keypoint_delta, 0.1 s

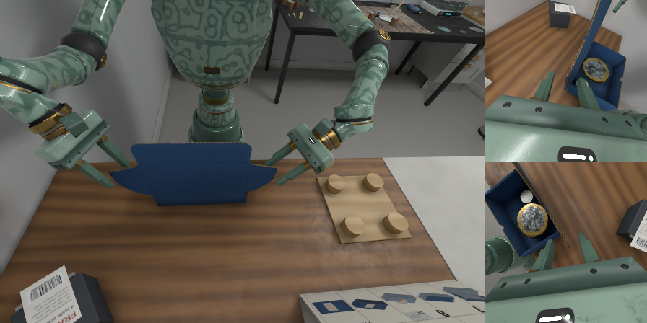R -239 397 264, 45 88 -13, -26 -1 -96, 45. L 113 413 297, -75 56 -35, -42 1 91, 45. Base. Camera 1395, 7 79 61, 100 -8 0

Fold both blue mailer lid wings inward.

R507513504491500474510502537 L488508501512500476483501536 B500500500
